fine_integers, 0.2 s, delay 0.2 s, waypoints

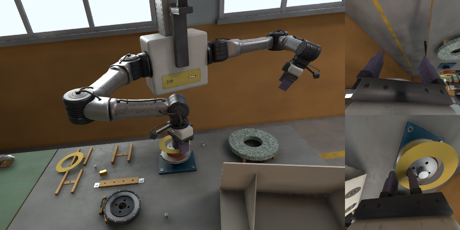R 452 -159 111, 0 0 -100, -97 -23 0, 27. L 309 441 188, -30 -30 -91, 72 -70 -1, 84. Base. Camera 1073 -371 627, -83 26 -49, 34 94 -9
45217,-15899,11088,-24593,19543,72,2671,30917,44095,18842,26852,11396,-5977,8432,0,0,0

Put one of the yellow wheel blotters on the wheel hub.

45248,-15898,11097,-24589,19546,73,2299,30915,44074,18837,26792,11361,-5934,8432,5,0,-2
